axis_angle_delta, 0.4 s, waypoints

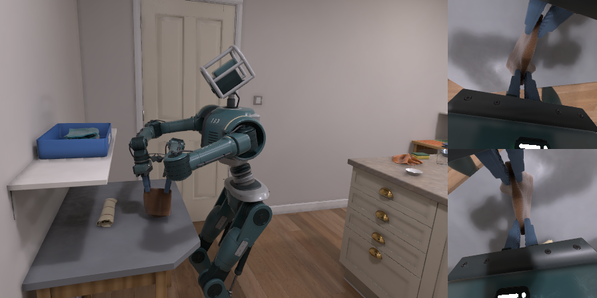R 407 -14 907, -15 11 -98, 36 93 4, 11. L 326 20 909, 19 -5 -98, -36 -93 -2, 9. Base. Camera 532 1320 1426, -33 -91 -24, -94 33 4

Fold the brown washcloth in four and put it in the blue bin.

right position: -1.3 -0.6 3.0; rotation: 0.09 -0.03 -1.00 15.0; gripper: 0.7
left position: 0.3 0.9 3.5; rotation: 0.10 -0.06 -0.99 15.0; gripper: 0.8
base: 0.0 0.1 0.0
